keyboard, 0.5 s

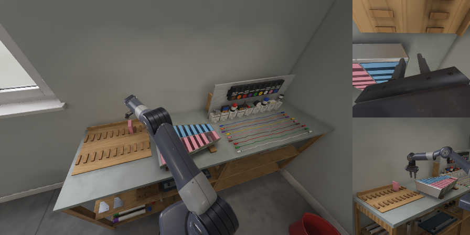R -212 604 634, 25 95 17, -56 0 83, 34. Base. Camera 760, 0 65 76, 100 0 0

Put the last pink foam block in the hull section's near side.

> a97 w25 i8 q48 l4
